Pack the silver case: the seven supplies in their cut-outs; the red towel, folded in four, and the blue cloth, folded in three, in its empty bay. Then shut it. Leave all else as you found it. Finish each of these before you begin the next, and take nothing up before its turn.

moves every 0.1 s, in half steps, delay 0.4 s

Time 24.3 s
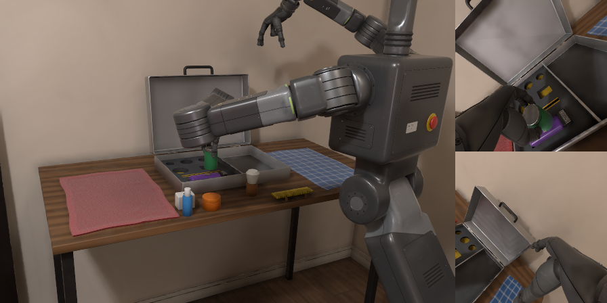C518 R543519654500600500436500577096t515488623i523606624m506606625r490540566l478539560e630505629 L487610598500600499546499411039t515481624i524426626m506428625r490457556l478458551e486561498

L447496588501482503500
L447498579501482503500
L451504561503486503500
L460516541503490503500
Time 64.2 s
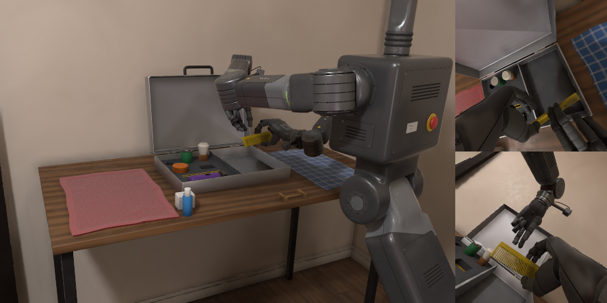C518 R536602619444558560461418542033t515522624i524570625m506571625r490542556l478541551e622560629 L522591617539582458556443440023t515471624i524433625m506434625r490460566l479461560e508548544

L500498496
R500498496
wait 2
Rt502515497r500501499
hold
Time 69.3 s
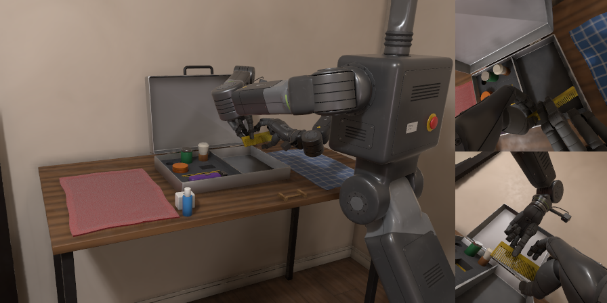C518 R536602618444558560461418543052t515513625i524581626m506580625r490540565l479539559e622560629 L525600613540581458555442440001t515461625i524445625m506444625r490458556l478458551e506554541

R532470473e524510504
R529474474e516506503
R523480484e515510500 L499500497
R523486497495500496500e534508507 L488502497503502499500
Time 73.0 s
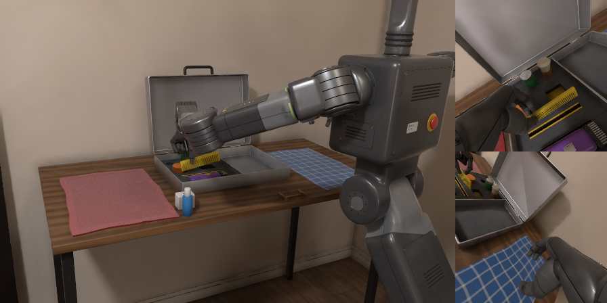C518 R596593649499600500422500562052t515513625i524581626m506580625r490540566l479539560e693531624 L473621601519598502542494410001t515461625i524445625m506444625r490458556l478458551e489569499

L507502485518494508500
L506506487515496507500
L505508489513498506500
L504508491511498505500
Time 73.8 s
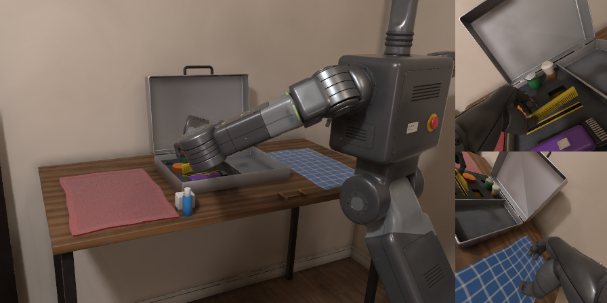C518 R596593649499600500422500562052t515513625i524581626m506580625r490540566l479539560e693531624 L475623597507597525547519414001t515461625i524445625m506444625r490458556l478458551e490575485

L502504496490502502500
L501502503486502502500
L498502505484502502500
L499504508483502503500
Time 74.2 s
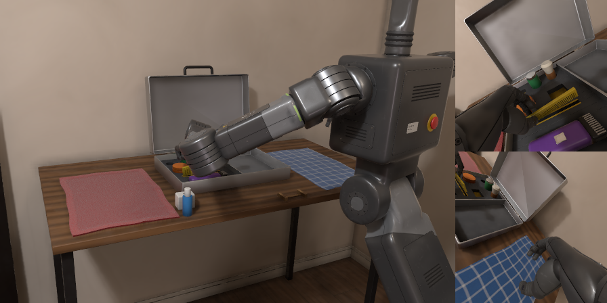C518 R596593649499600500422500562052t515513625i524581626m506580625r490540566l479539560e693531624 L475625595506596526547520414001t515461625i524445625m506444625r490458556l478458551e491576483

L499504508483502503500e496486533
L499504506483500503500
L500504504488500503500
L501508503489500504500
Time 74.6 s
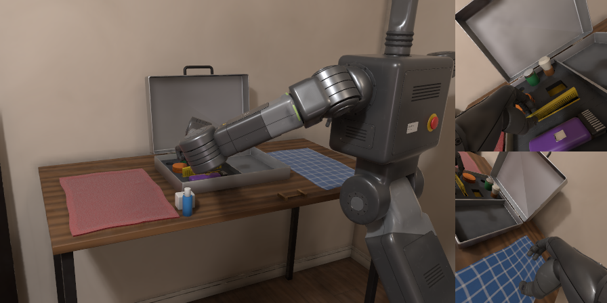C518 R596593649499600500422500562052t515513625i524581626m506580625r490540566l479539560e693531624 L475626596505598517546513412001t515461625i524445625m506444625r490458556l478458551e490574488

L502508501492500503500
L502508501494500504500
L502510501496500505500
L502510501497500503500
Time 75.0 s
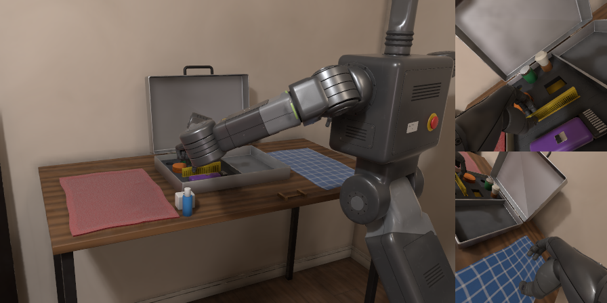C518 R596593649499600500422500562052t515513625i524581626m506580625r490540566l479539560e693530624 L475628597503600507545505411001t515461625i524445625m506444625r490458556l478458551e490573494

L503506499497500501500
hold
hold
Lt501491497i498505498m500504498
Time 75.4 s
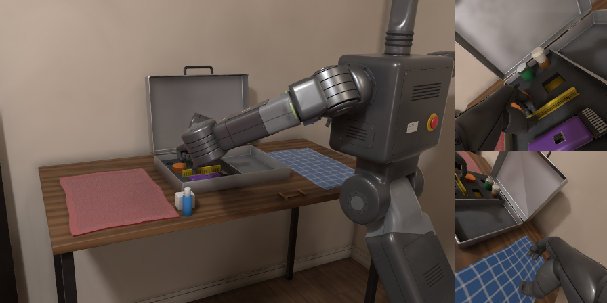C518 R596593649499600500422500562052t515513625i524581626m506580625r490540566l479539560e693530624 L475630597500600502545502411001t515461625i524445625m506444625r490458556l478458551e490573496

Lt500499500i500501500m500501500
Lt500501500i500499500m500499500
L499500497t500502500i500499500m500499500
Lt500502500i500498500m500498500
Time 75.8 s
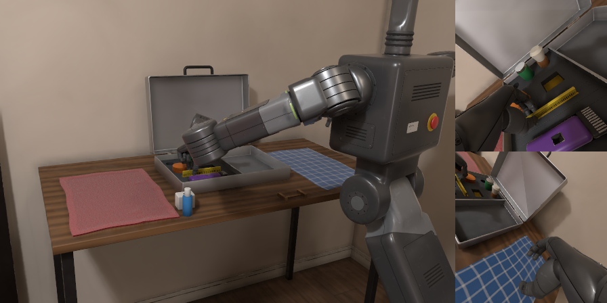C518 R596593649499600500422500562052t515513625i524581626m506580625r490540566l479539560e693530624 L475630598500600501545501411001t515461625i524444625m506444626r490458556l478458551e490573496

Lt500503500i500498500m500497500
Lt500509500i500493500m500492500r500502502l500501501
Lt500511500i500495500m500492500r500502506l501502505
Lt500511500m500495500l501503504
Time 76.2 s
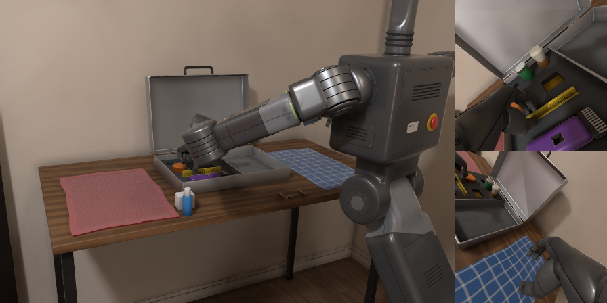C518 R596593649499600500422500562052t515513625i524581626m506580625r490540566l479539560e693530624 L475630598500600501545501411005t515462624i524442626m506442626r490458556l478458551e490573496

Lm500496500l500501504
Lr500500502l500500503
Lr500500502
L499494497t500499500i499501499m500499500r500500504l501501503
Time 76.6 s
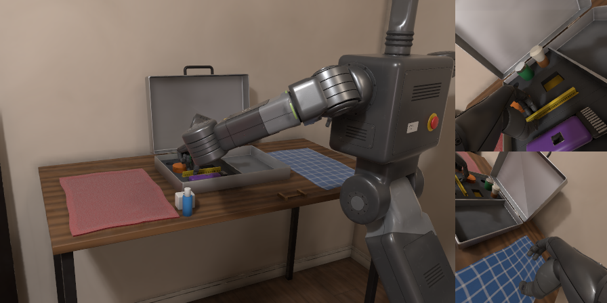C518 R596593649499600500422500562052t515513625i524581626m506580625r490540566l479539560e693530624 L475630597500600501545501411019t515471624i524437626m506437625r490460561l479460555e490573496

L499480497t500493499i499504499m500502500r500500502l501501501
L500460489t501487497i499506498m500505498r500499498l500500498
L504438471t501486496i499506498m500506498r500500497l501500497
L507430446t500503501i500497501m500498501r500500502l500500502
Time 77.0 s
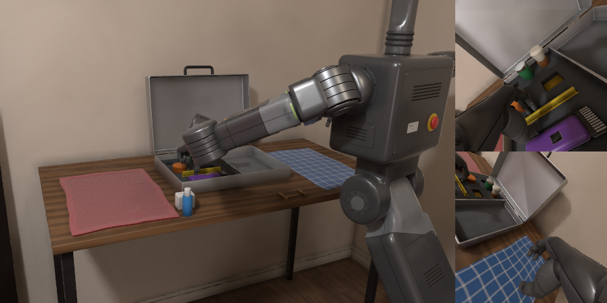C518 R596593649499600500422500562052t515513625i524581626m506580625r490540566l479539560e693530624 L475630597500600501545501411022t515473624i524437625m506436625r490460564l478460558e490573496

L509428425r500500502l500500502
L511434413498500499500t499508503r500500502l500500502
L511438406r500500501l500500501
L511438406498498499500
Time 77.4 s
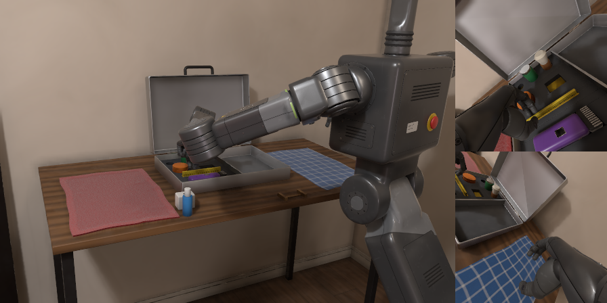C518 R596593649499600500422500562052t515513625i524581626m506580625r490540566l479539560e693530624 L476620592500600502545502411006t516462621i523442624m506440623r490460563l479461557e488569490

L511438406e497446413
L512438409
L512442415
L508450427499500497500
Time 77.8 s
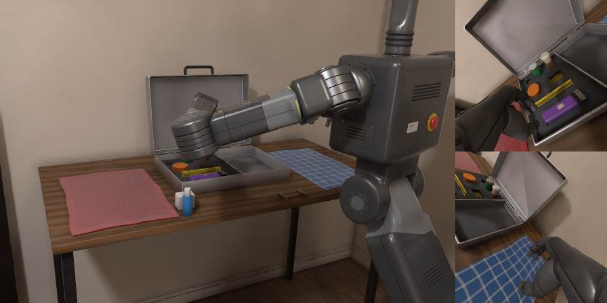C518 R596593649499600500422500562052t515513625i524581626m506580625r490540566l479539560e693530624 L478607574499600501546501411018t515470624i523437625m506436625r490460566l479461560e485562473

L506464448
L504478471
L500490489
hold
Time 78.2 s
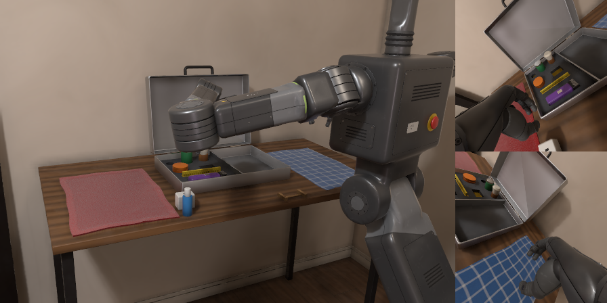C518 R596593649499600500422500562052t515513625i524581626m506580625r490540566l479539560e693530624 L480596557499600501546501411018t515470624i523437625m506436625r490460566l478461560e487551456

hold
hold
hold
hold
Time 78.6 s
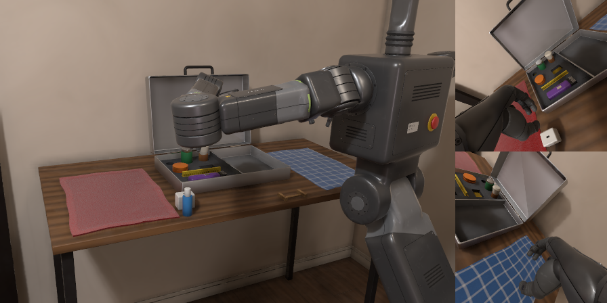C518 R596593649499600500422500562052t515513625i524581626m506580625r490540566l479539560e693530624 L480593553500600501546500411018t515470624i523437625m506436625r490460566l478461560e488549452

hold
B501502501
B503509505
B507521510
B511532516
B515542521
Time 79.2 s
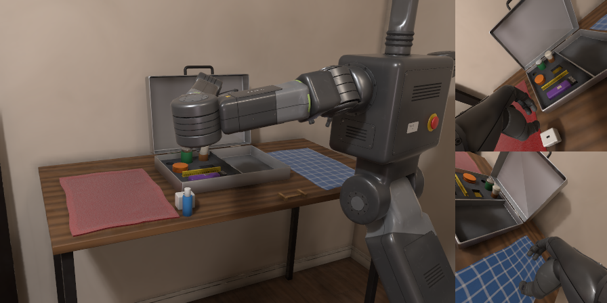C518 R596593649499600500422499562052t515513625i524581626m506580625r490540566l479539560e692530624 L480593553500600500546500411018t515470624i523437625m506436625r490460566l478461560e488549452

L490504498 B518550525
B519556528
B520559529
B520560530
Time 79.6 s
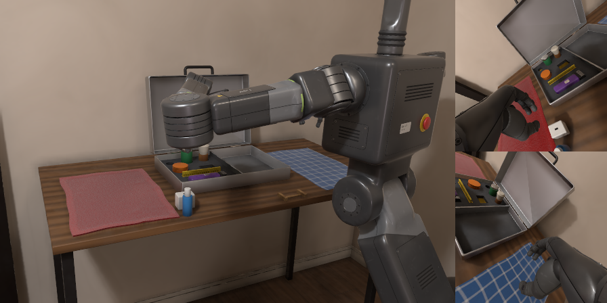C518 R578593643499600500419499559052t515513625i524581626m506580625r490540566l479539560e675530623 L467593543500600500550500414018t515470624i523437625m506436625r490460566l479461560e479549442

L501498498 B519557529
B519556528
B517549525
B514541520
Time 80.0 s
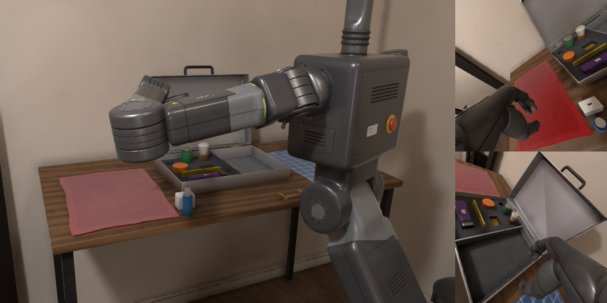C518 R541593630499600500414500551052t515513625i524581626m506580625r490540566l479539560e641530619 L439593520500600500558500418018t515470624i523437625m506436625r490460566l479461560e460549422

B511532516
B508521510
B503508505
hold
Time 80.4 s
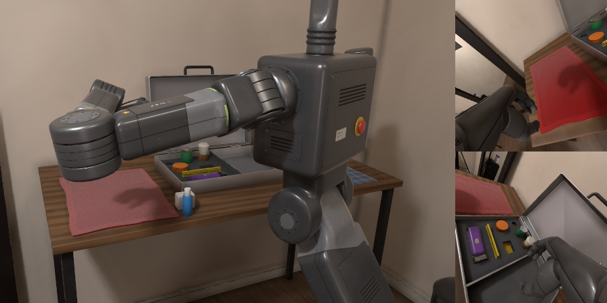C518 R510593616500600500411500545052t515513625i524581626m506580625r490540566l479539560e611530612 L417593498501600501564500423018t515470624i523437625m506436625r490460566l479461560e447549402

hold
hold
hold
hold
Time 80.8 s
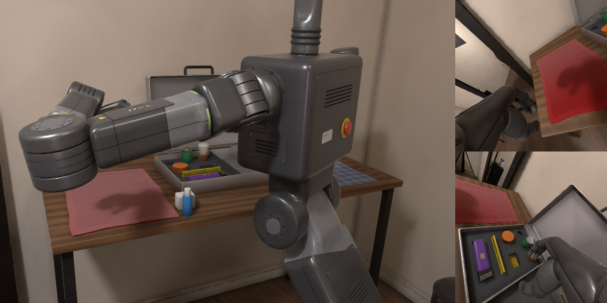C518 R504593612500600500410500543052t515513625i524581626m506580625r490540566l479539560e604531610 L413593493500600501565500424018t515470624i523437625m506436625r490460566l479461560e443549397

R497498497
hold
hold
R501486498
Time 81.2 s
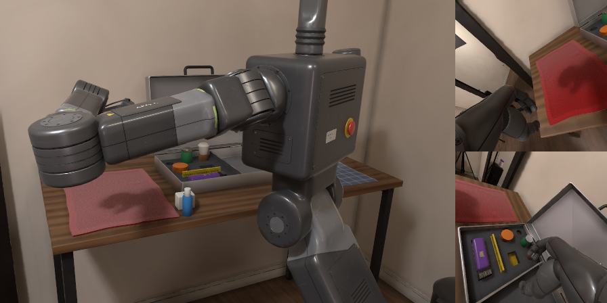C518 R504593613499600500410500543052t515513625i524581626m506580625r490540566l479539560e604530610 L413593493500600501565500424018t515470624i523437625m506436625r490460566l479461560e444549397

R497474488500498500500t500501500i500499500m500499500
R486480459500494500500
R475496429500490500500t500502500i500498500
R466510408500488500500t500505499i499497499m500498499
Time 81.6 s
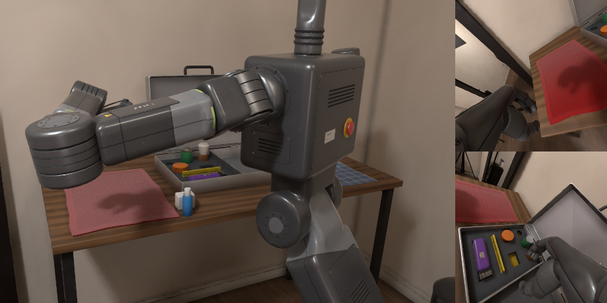C518 R504592612499600500410500543052t515513625i524581626m506580625r490540566l479539560e604530610 L413593493500600501565500424018t515470624i523437625m506436625r490460566l479461560e444549397

R464516399500486500500t500502500i500498500m500499500e432488515
R463520396500486500500t500504500i500498500m500497500e421486515
R463522396500486500500t500499500i500499500m500500501
R465524397500486500500t500499500m500499500
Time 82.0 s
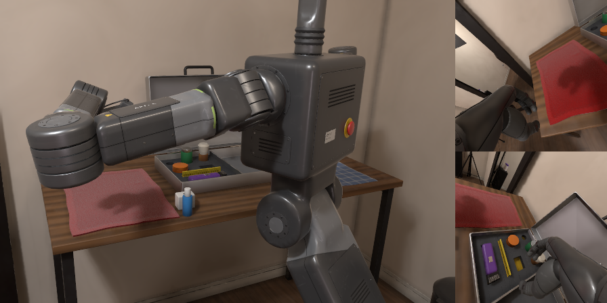C518 R500590600499600500407499538048t515515624i524579626m506579625r490540566l479539560e598529612 L413593493500600501565500424018t515470624i523437625m506436625r490460566l479461560e444549397

R465520397500486500500t500501500i500499500m500499500
R465520397500486500500t500501500e392504498
R463520396500484500500t500502500i500499500m500499500e385508488
R463522396500484500500m500499500e382508480
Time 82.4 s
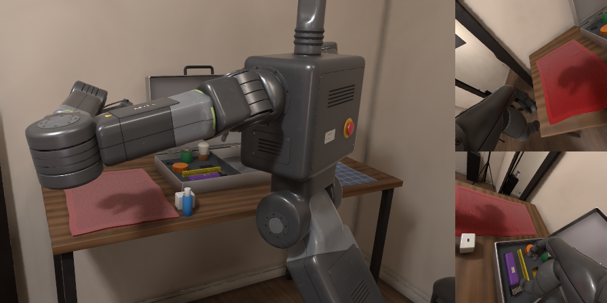C518 R492595579500600500404500528045t515516624i524577625m506577626r490540566l479539560e580527615 L413593493500600501565500424018t515470624i523437625m506436625r490460566l479461560e444549397

R464524399498486499500t500502500i500499500m500499500
R464518399499486502500t500504500i500497500m500498500
R467524398499486502500t500501500i500498500
R469526407499488502500t500504500i500498500m500498500e403528452
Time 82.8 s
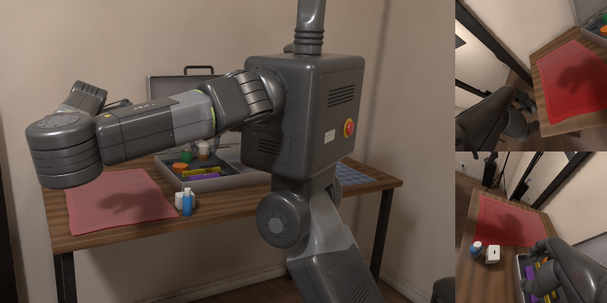C518 R485600558500600501402500518043t515518624i524576625m506576625r490540566l479539560e557529613 L413593493500600500565500424018t515470624i523437625m506436625r490460566l479461560e444549397

R473530418500490500500t500499500i500501500m500499500e417524456
R483532449500492500500t500499500i500501500e447522467
R495530476m500501500e476524485
R502518496
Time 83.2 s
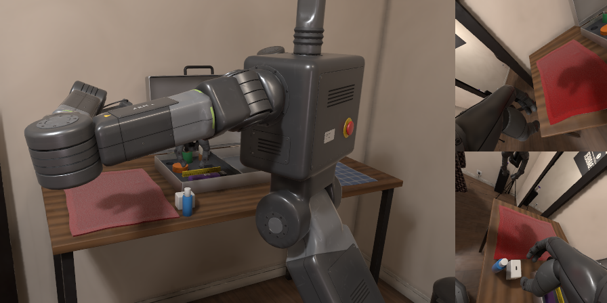C518 R477605538500600500400500509038t515521624i524573625m506574625r490540566l479539560e536534604 L413593493500600501565500424018t515470624i523437625m506436625r490460566l479461560e444549397

hold
hold
hold
hold
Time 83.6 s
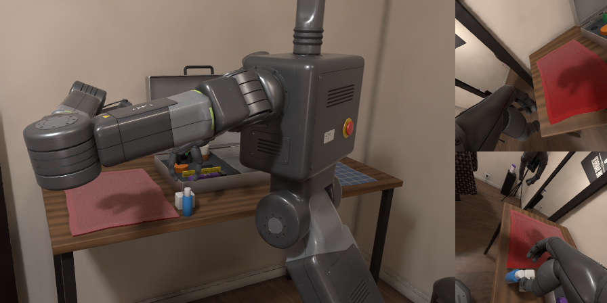C518 R475610530500600500400500505039t515520624i524574625m506574625r490540566l479539560e529538600 L413593493500600501565500424018t515470624i523437625m506436625r490460566l479461560e444549397

hold
hold
R503498503
hold
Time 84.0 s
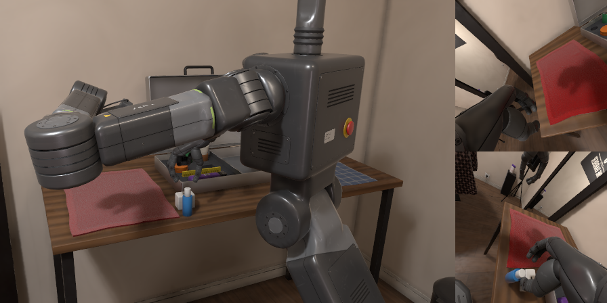C518 R475611531500600500400500505039t515520624i524574625m506574625r490540566l479539560e529538600 L413593493500600501565500424018t515470624i523437625m506436625r490460566l479461560e444549397

hold
hold
R504510500
R507522499
R507536499
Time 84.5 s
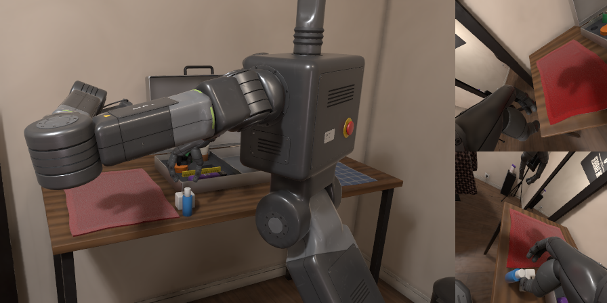C518 R475611531500600500400500505039t515520624i524574625m506574625r490540566l479539560e529538600 L413593493500600501565500424018t515470624i523437625m506436625r490460566l479461560e444549397

R504544500
R504550500
R504548502e498532495
R502540501
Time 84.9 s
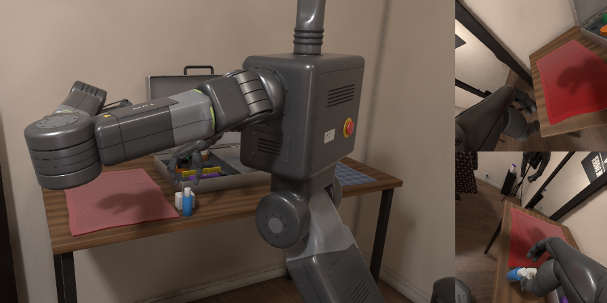C518 R476615531500600500400500505039t515520624i524574625m506574625r490540566l479539560e529542600 L413593493500600501565500424018t515470624i523437625m506436625r490460566l479461560e444549397

R502530501
R503516499
hold
hold
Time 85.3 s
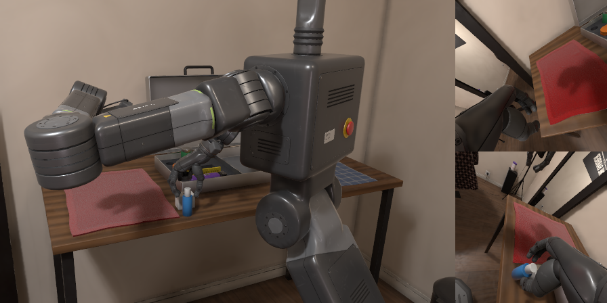C518 R476625531500600500400500505039t515520624i524574625m506574625r490540566l479539560e529549599 L413593493500600501565500424018t515470624i523437625m506436625r490460566l479461560e444549397

R502498501t500503500i500497500m500497500
Rt500505500i500495500m500495500
Rt500505500i500495500m500495500
Rt500505500i500495500m500495500
Rt500504500i500495500m500495500
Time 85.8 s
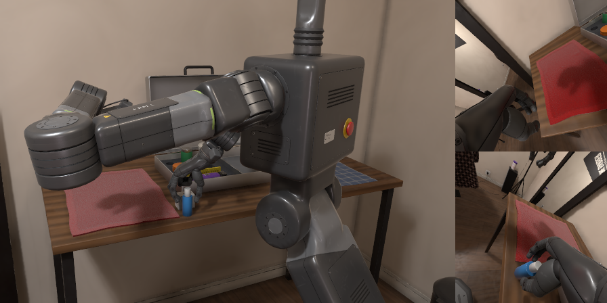C518 R476627531500600500400500505038t515520624i524574625m506574625r490540566l479539560e529551599 L413593493500600501565500424018t515470624i523437625m506436625r490460566l479461560e444549397

Rt500504500i500495500m500495500
Rt500499500i500494500m500500499
Ri500494500
Rt500502500i500499500m500499500
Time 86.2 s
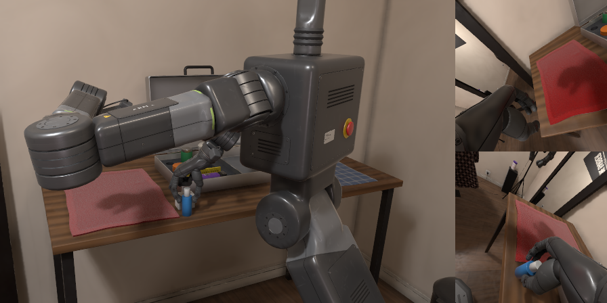C518 R476627531500600500400500505026t515526625i524567626m506568626r490540566l479539560e529551599 L413593493500600501565500424018t515470624i523437625m506436625r490460566l479461560e444549397

Rt501509498i499499499m500496499l500500499
Rt501514497i499497499m500494499r500500497l500500497
Rt501511498i499496499
Rt500510497i499495498m500494498r500500497l501500497
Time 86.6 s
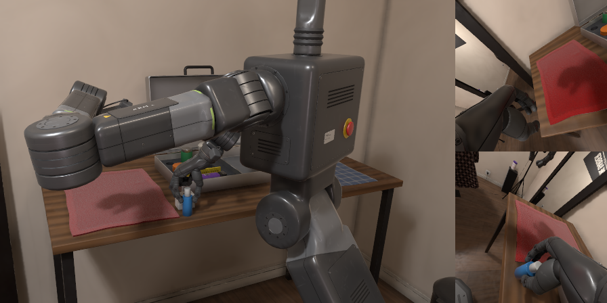C518 R476627531500600500400500505025t515524625i524562626m506567625r490540566l479539560e529551599 L413593493500600501565500424018t515470624i523437625m506436625r490460566l479461560e444549397

Rr500500497l501501498
R502496501t500511497l501501498
R502484501m500494498r500500497l500500498
R502464501r500500497l500500498
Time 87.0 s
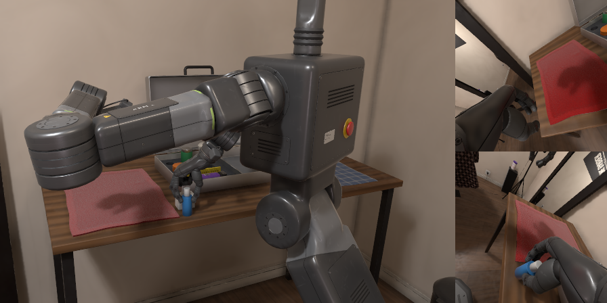C518 R476627531500600500400500505022t516527624i523563626m506566626r490540563l479539556e529551599 L413593493500600501565500424018t515470624i523437625m506436625r490460566l479461560e444549397

R500434504m500493498l500500498e502450510
R498412514t501512498r499501498l500501498e508430512
R492404538t501512497e530418526
R487416564t501514496i500495498m499492497l500501499e551424534
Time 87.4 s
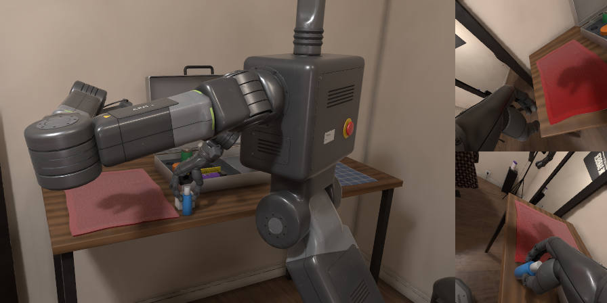C518 R476624531500600500400500505022t515527624i523562625m507566625r491540559l479540554e529549599 L413593493500600501565500424018t515470624i523437625m506436625r490460566l479461560e444549397

R480442590t501515496i499494499r500501499l500501499e565444536
R474468607e569462533 Le501500498
R471488614r500502499e566478529
R471496614e553482519
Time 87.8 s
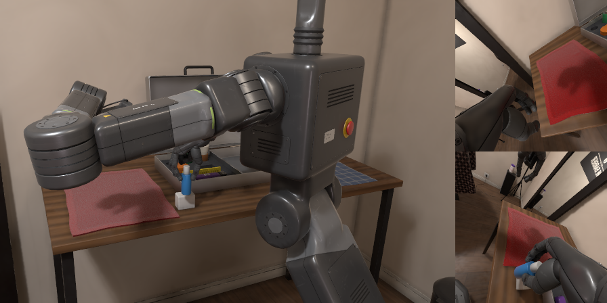C518 R474607537500600500400500505022t515527624i524562625m507566625r490540557l479541552e534534604 L413593493500600501565500424018t515470624i523437625m506436625r490460566l479461560e444549397

R469498613
R471500614
R471496614
R473498615
